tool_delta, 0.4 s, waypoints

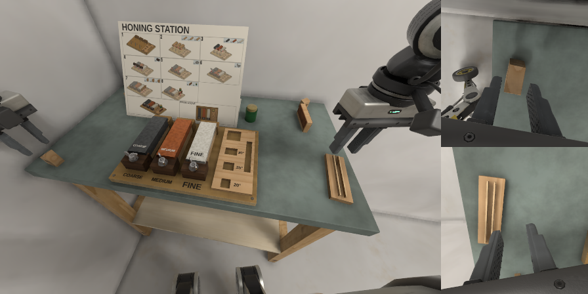R 262 253 227, 0 100 0, -100 0 -3, 30. L -481 307 280, 1 100 0, 31 0 95, 33. Base. Head -5 48. Camera 383, 0 75 67, 100 0 0

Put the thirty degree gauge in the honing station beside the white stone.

R500487499500500500501 L500500500 B500500500
